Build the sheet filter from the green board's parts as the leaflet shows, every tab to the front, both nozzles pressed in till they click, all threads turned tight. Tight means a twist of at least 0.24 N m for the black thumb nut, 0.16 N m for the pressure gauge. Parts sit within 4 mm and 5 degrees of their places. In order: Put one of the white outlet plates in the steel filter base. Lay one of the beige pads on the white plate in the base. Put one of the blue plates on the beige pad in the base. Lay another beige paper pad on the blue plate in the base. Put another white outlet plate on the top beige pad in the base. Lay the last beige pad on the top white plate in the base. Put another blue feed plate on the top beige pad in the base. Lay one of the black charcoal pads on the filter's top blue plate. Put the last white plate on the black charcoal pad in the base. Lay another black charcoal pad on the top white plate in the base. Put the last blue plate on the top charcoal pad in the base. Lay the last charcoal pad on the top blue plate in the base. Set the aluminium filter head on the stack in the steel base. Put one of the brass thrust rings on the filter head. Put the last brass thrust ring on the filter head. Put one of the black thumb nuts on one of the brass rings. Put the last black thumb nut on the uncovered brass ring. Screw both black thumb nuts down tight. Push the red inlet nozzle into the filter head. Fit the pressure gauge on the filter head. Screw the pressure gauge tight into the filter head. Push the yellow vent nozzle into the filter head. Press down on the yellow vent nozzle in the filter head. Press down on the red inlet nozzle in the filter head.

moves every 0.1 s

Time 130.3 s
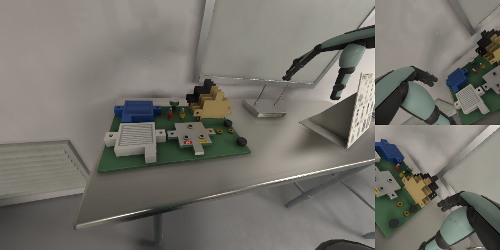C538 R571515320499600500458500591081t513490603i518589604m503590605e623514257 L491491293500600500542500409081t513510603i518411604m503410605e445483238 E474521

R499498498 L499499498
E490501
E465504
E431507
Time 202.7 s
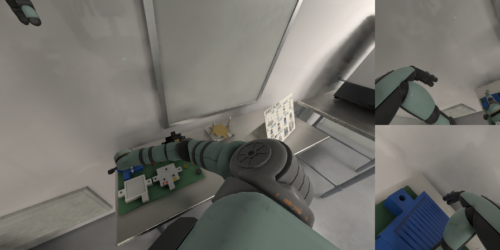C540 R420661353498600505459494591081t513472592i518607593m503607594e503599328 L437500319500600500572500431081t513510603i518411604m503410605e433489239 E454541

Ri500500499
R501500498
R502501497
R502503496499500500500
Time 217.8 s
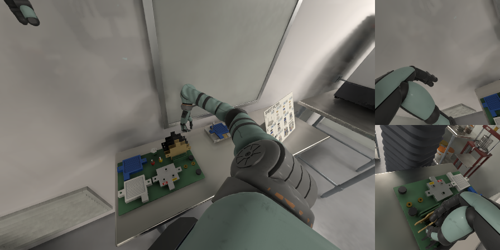C540 R502623382535594502443524422008t513529603i518548604m503551604e548578349 L437500319500600500572500431081t513510603i518411604m503410605e432489238 E454541

R470504477495470496500t499496502i500505502m500502501
R470505477495470496500e465491505
R470506477495470496500e463485505
R471507477496470496500m500501500e462489501
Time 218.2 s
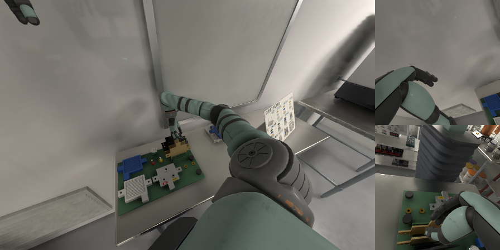C540 R489626373538592513486519403014t513526605i518552606m503553605e532574351 L437500319500600500572500431081t513510603i518411604m503410605e432489238 E454541

R471509477496470496500e458493498
R472514477495470495500e457497493
R474518478495472496500e458501490
R483517485497481498500e470505491
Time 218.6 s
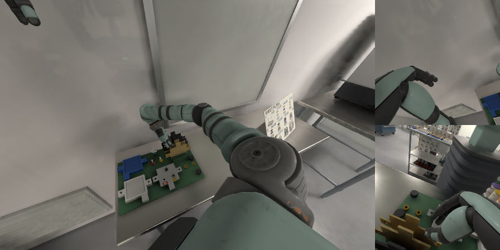C540 R477633364536590523532511406015t512525605i518553606m503553605e515573349 L437500319500600500572500431081t513510603i518411604m503410605e432489238 E454541

R492514492499490499500e485509492
R498507496500496500500
hold
R501498499500500500500
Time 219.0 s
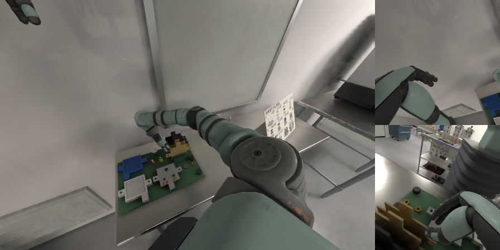C540 R475637362535590525540510409015t512525605i518553606m503553605e511575347 L437500319500600500572500431081t513510603i518411604m503410605e433488238 E454541

hold
hold
R500502498
R502506498
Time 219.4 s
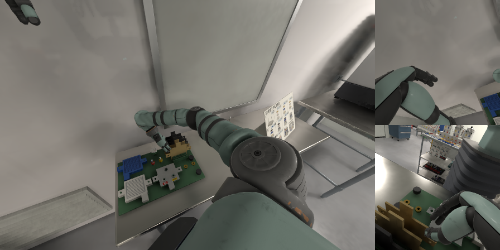C540 R475638363535590525540510409015t512525605i518553606m503553605e511575347 L437500319500600500572500431081t513510603i518411604m503410605e432489238 E454541

R504509498
R505510499501500500500
R505510500
R505509500
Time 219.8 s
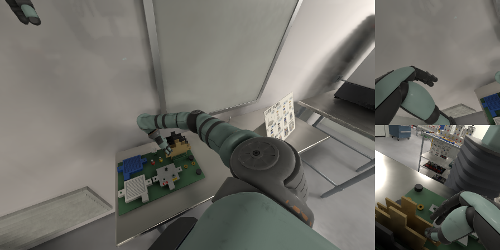C540 R477643363535590526540510409015t512525605i518553606m503553605e512579345 L437500319500600500572500431081t513510603i518411604m503410605e433489238 E454541

R504507499
R501503499
R500500499
hold
